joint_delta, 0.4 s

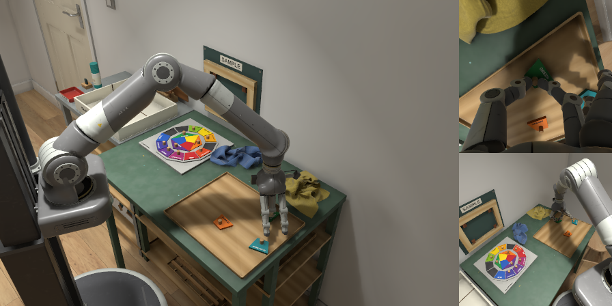R joints -8 50 -29 86 10 60 57, 672 -128 37, -1 -2 -100, -21 -98 2, 9, tips 0 -18 175, 30 118 162, 0 13 177, -30 117 163. Torso joints 721. Camera 187 -997 1009, 29 75 -60, 94 -35 2

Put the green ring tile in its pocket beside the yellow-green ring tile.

R497491496500492510500491t500511496i500487508m500486494r500488508
